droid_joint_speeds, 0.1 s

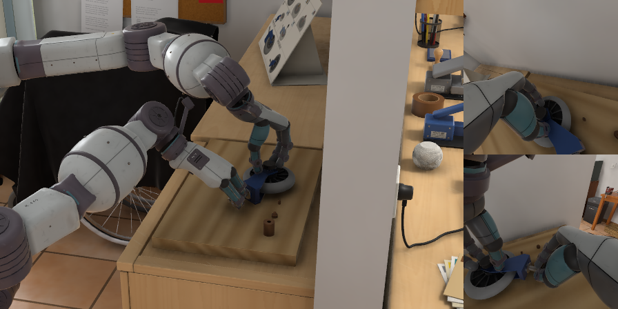R joints 116 45 -75 113 -141 85 -59, 843 -123 60, 40 40 -82, 71 -71 0, 4, tips 22 44 153, 30 67 154, 6 70 154. L joints 132 13 -87 73 59 -104 100, 911 -18 89, -1 -3 -100, -70 -72 2, 39, tips 21 -28 153, 30 -88 155, 6 -88 154. Torso joints 284. Camera 984 -1634 916, -9 89 -45, 100 10 0

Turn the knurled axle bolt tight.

[0.03, -0.01, 0.01, -0.01, 0.02, 0.01, -0.01, 1.00, 0.000, 0.000, 0.000, 0.000, 0.000, 0.000, 0.000, 0.000, 0.000, 0.42, -0.55, -0.84, -0.97, 1.15, -0.33, 1.34, 0.77, 0.007, -0.031, 0.000, 0.000, 0.030, 0.000, 0.000, 0.040, 0.000, -0.017]
